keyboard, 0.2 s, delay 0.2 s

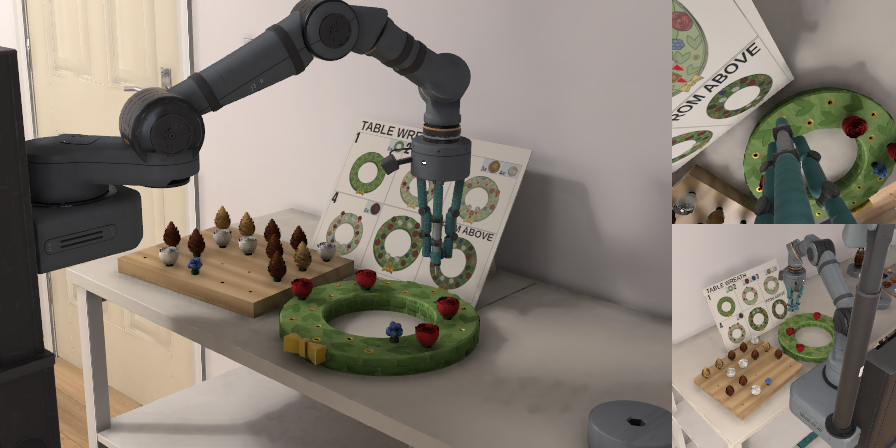R 178 543 1572, 0 100 0, 77 0 -63, 26. Camera 649, 0 30 95, 100 -1 0

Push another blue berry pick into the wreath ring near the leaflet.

> f8 s1 k1 x6
